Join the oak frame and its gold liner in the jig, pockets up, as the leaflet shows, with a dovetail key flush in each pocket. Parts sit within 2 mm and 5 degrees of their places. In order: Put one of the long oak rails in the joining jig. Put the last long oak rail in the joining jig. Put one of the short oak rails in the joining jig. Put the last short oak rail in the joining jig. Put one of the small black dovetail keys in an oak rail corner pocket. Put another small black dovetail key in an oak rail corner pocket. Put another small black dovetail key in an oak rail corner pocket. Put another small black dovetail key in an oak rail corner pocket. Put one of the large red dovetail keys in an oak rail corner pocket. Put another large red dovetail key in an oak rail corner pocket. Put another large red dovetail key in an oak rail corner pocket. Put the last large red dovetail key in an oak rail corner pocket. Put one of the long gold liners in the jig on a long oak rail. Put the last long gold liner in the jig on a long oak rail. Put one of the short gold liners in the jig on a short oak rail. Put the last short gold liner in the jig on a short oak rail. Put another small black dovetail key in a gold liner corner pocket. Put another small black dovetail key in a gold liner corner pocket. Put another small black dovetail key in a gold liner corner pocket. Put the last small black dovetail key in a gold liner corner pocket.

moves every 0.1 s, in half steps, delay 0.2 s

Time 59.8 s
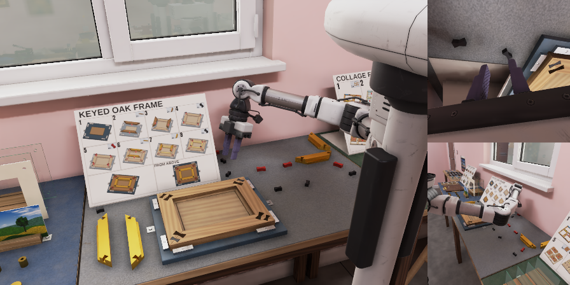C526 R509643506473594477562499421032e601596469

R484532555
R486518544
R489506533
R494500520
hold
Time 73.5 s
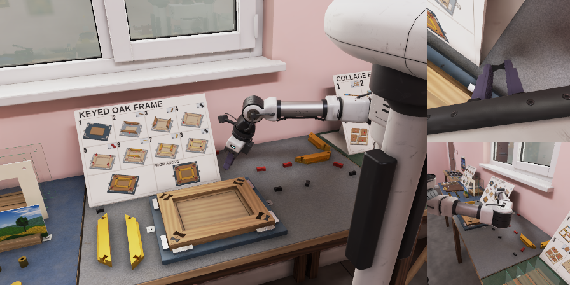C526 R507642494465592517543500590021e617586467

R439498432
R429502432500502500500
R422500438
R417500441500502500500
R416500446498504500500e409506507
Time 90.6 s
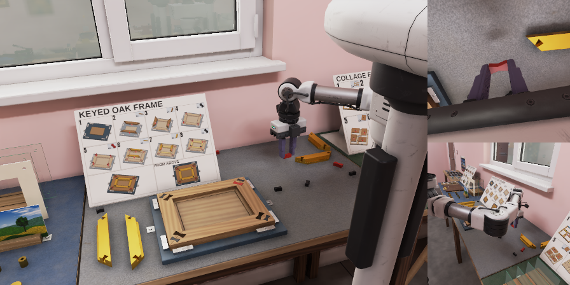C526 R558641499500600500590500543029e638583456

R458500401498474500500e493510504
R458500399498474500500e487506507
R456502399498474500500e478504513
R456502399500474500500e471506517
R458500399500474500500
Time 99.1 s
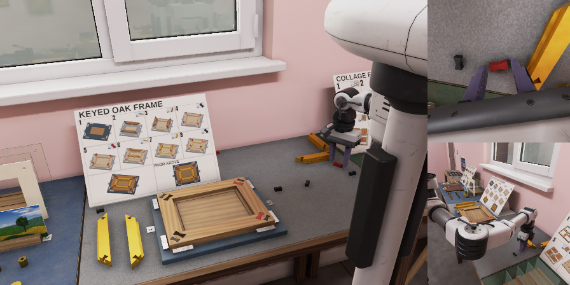C526 R605653505500600499431500572040e661586434

R500500500500502500460
hold
hold
hold
hold
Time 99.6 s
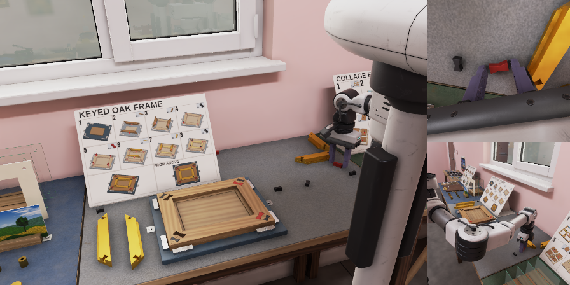C526 R605654505500600499431500573040e661586434

hold
hold
hold
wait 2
R500484500
R498466499
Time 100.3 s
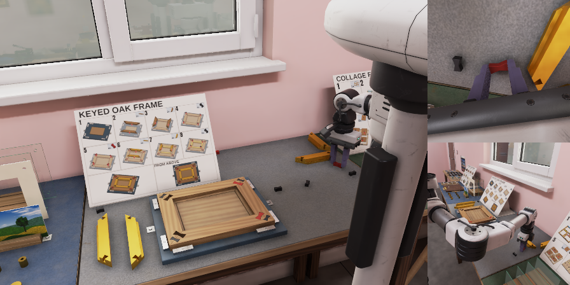C526 R605654505500600499431500573029e661586434

R485448489500498500500
R470438478
R446452463500496498500
R426478447500494498500
R414494440500494500500
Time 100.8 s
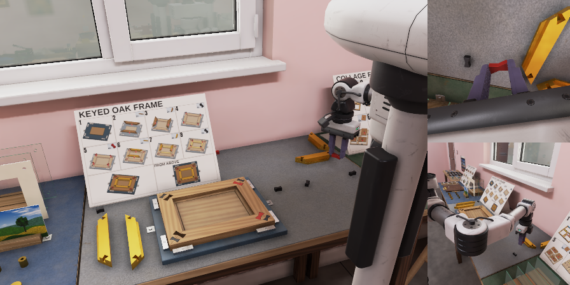C526 R599641501500600500430500571029e661579434

R412500438499494502500e483506523
R412500438499494502500
R410500439500494500500
R409500437500494500500
R411502436498494500500
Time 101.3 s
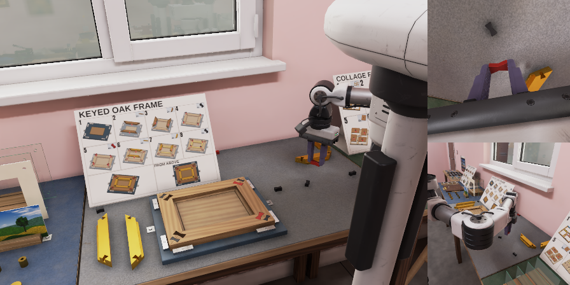C526 R575640484500600500426500567029e655578441

R411502436498494500500e451512546
R411500436500492500500e442512550
R409500437500492502500e438510549
R412500438500494500500
R410500439500494500500
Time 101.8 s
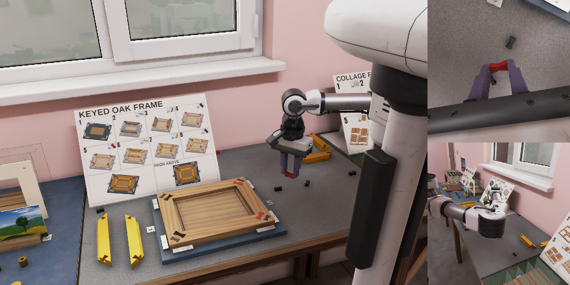C526 R551640467500600500422500562029e641580454

R409502437499494502500
R409500437499494502500
R411500436500494500500
R411500436500494500500
R409500437500494502500e391506527
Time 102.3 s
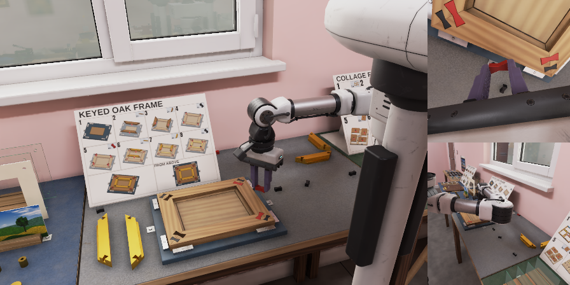C526 R527640450501600500419501558029e616580467

R409498437499494502500e387512518
R410498439498494500500
R411498436500494500500
R411502436500492502500
R412498438500492502500
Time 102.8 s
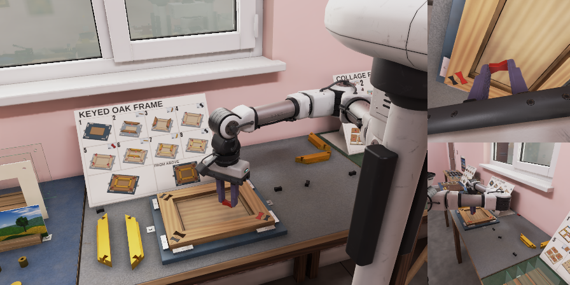C526 R503640433501600499416501553029e585581472

R414498440500494502500
R419500443500496502500
R426504447499496502500e414510473
R444508462498496500500
R465508475
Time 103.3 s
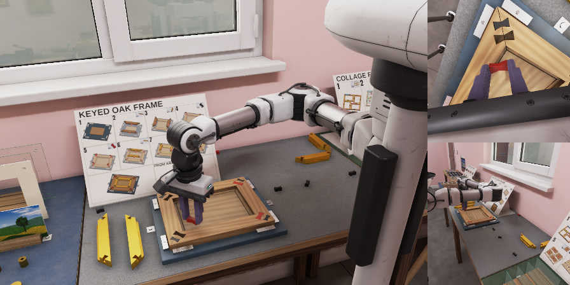C526 R481641417501600500413501549029e557581467

R485506489500498502500
hold
hold
hold
R500506500
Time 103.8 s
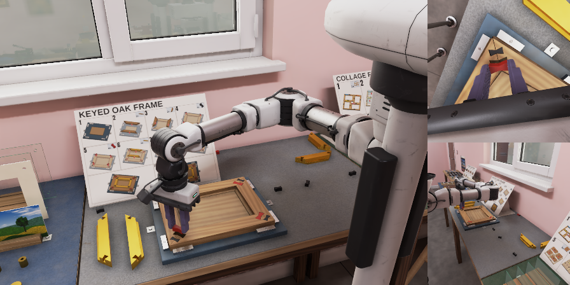C526 R476642414500600499412500547029e552582465

R500514500
R500516500
R500514500
R500512500
R500510500
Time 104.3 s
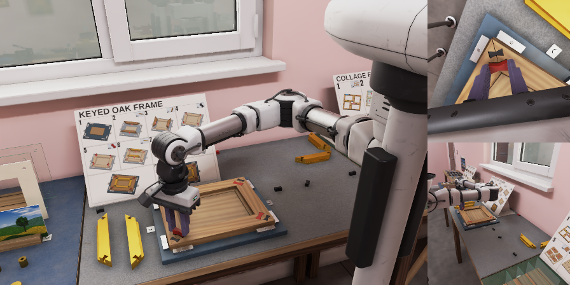C526 R476645414500600499412500547029e552583465

hold
hold
hold
R500500500500500500510
R500500500500500500506
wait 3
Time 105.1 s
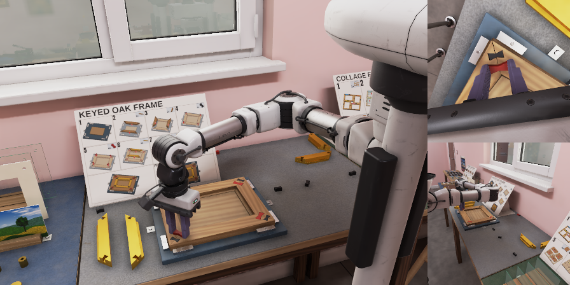C526 R476646414500600499412500547031e552584465

hold
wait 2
R500496500
R500490500
R500488500500500500483
hold
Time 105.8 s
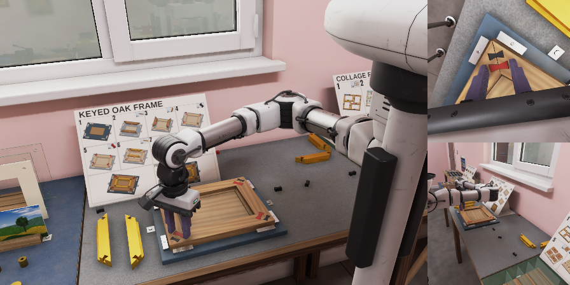C526 R476646414500600499412500547035e552584465

R500500500
hold
hold
hold
R500504500
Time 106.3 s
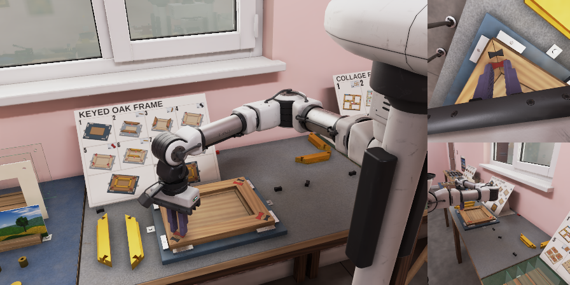C526 R476645414500600499412500547018e552583465

R500508500
R500512500
R500512500
R500508500
hold
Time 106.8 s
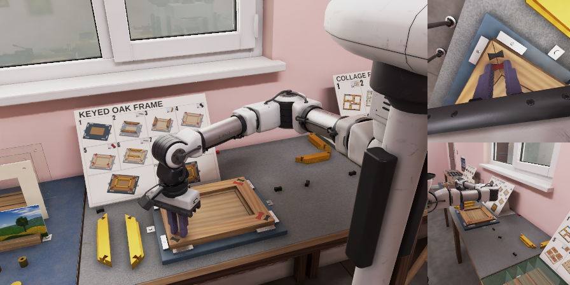C526 R476647414500600499412501547018e552584465

hold
hold
R501492504
R507480513500498500524
R523472538504490499500
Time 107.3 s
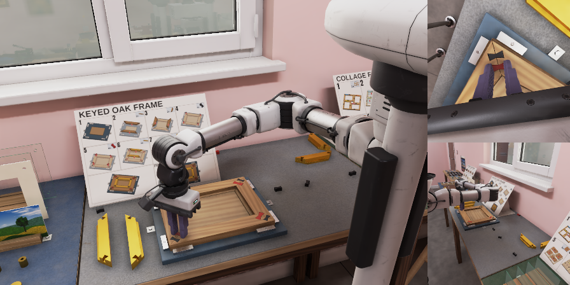C526 R476646414500600499412501547018e552584465

R540472565506484501500
R548482581508482500500
R551494587510480500500
R552498591510478498500e580492518
R554500592510478498500
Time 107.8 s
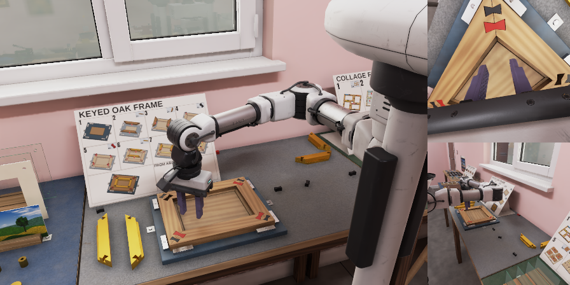C526 R486641431500600505406498535042e568578470

R555502594510478500500
R553500595510476500500
R549500597510476500500
R545500598510478500500
R542500601510478500500
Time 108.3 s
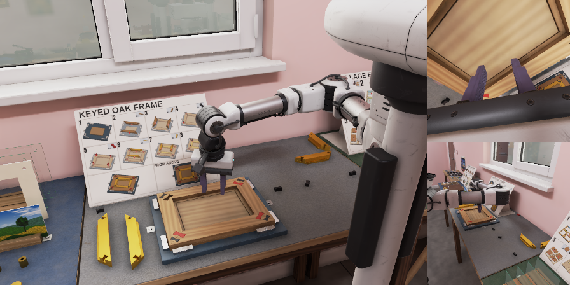C526 R500641457498599514401496513042e590576472

R538500600510478500500
R534498603512478499500
R530498604512476499500
R526498605510476500500e537504493
R524500605510478500500
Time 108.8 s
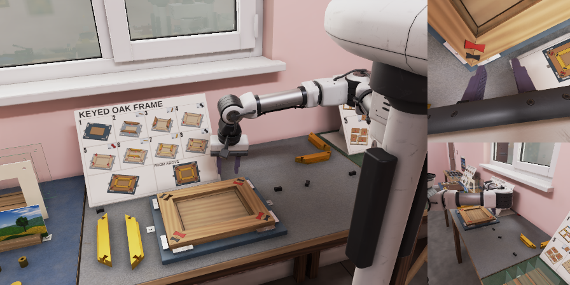C526 R510641484494597522400496491042e604573470

R521500606510478500500
R516498605511478502500
R514498606511478502500
R514500606510478500500
R513502602510478500500
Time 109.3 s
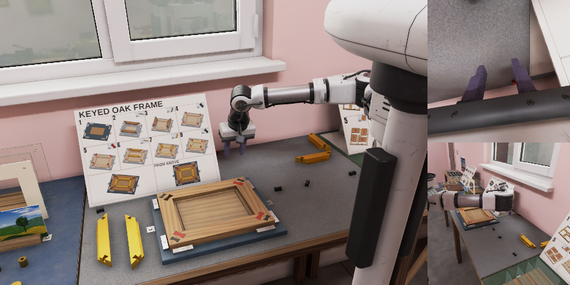C526 R515641513488595529404497471042e609574469

R512506594510480500500
R508520580508482500500
R500534564506486501500
R473534535504492501500
R445526509
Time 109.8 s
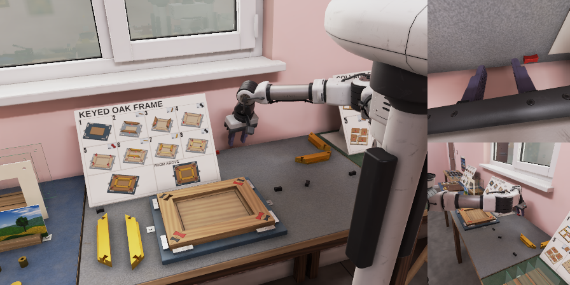C526 R518645536483593533411500454042e606578470

R423516495
R419506494
R433502495
R456500496
R479500499
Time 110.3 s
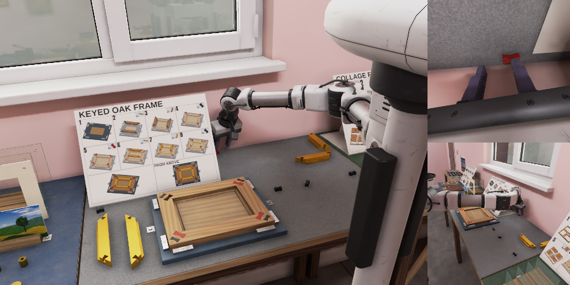C526 R501649537483593533412500453042e589581472

hold
R498500500
hold
R500502500
R500510500500500502500
R500518500
R500522498
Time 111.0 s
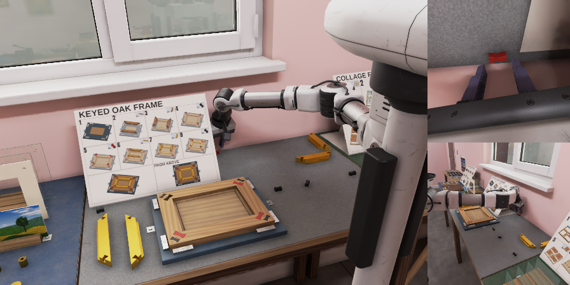C526 R498650537482593534412500453042e587582472

R500520498
R500512500
hold
hold
R500500500500500500460
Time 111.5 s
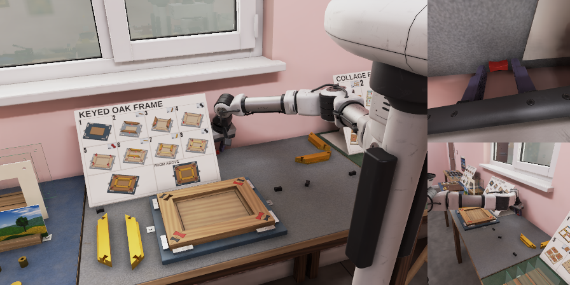C526 R498654537482592534412500453042e587584472

R500500500500500500460
R500500500500500500460
hold
hold
R500500500500500500469
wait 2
R510494498e514506499
R522490497e525502500
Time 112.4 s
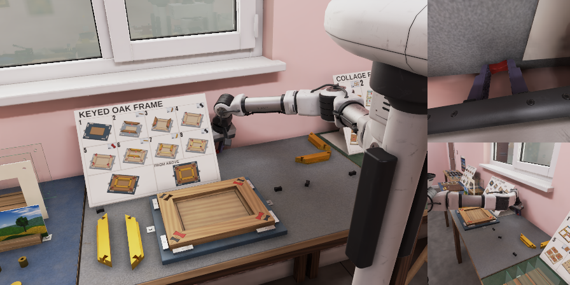C526 R498654537482592534412500453029e587584472

R539490493
R551490490
R543468490
R527448485
R515448458500494498500
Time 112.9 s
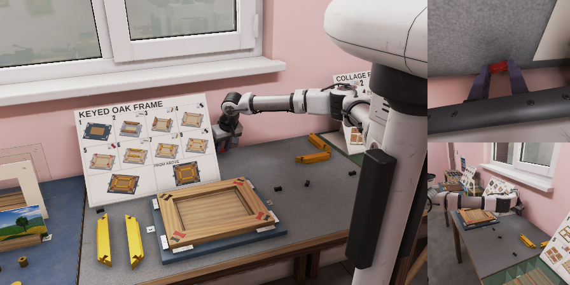C526 R507651535482592534412500453029e598582471

R507464424500488498500
R505482406498486499500
R506494400498484499500
R507500396498484499500
R504502392498484499500e533496490
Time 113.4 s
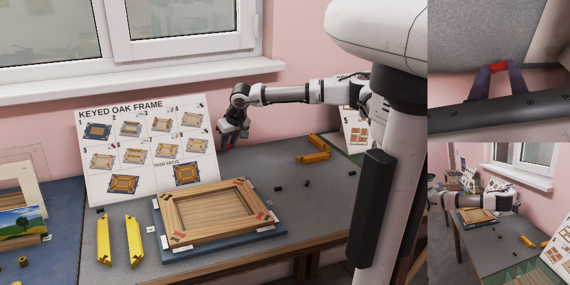C526 R510641518479592532416500446029e609575469

R493502391498482499500e521500495
R483502393498480499500e504502499
R468500397498480499500
R455504402498480499500
R438500412498480499500
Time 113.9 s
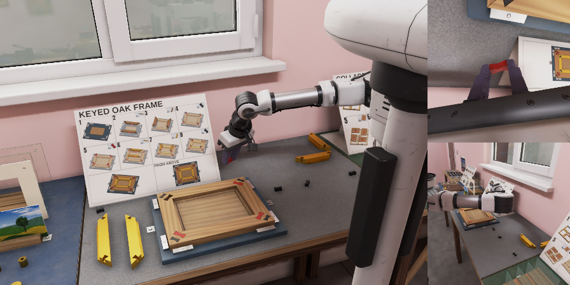C526 R508641490475593527426500433029e613574468

R428500420498480499500
R416500431498482499500
R410500441498482500500
R408500448498482500500e411508504
R409498453500484500500e412510500
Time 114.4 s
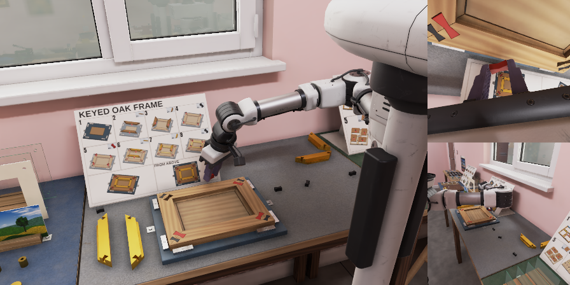C526 R490641468473594521439500421029e593573472

R414500456500486500500e415508495
R423502458500486500500e422506491
R444506470500490500500
R465506481500494500500
R484506491
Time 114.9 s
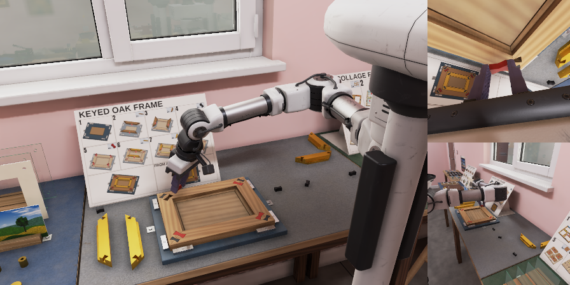C526 R467641456470594516451500413029e571576471

hold
hold
hold
hold
R500506500
R502512500498500500500
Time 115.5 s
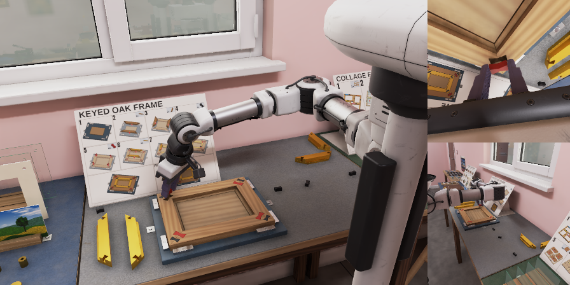C526 R464642454470594516452500412029e569576470

R502514500
R502512500
R500508498
R500506498
hold
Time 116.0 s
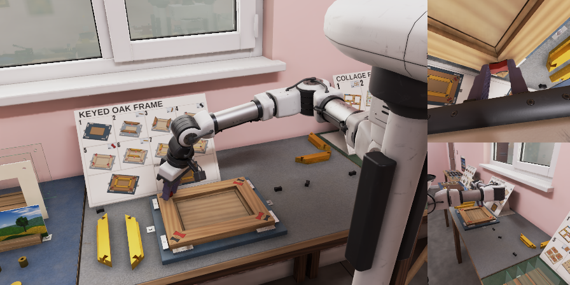C526 R465645454470594515452499412029e569578470

R500506500
hold
hold
R500498500
R500490500502500501500
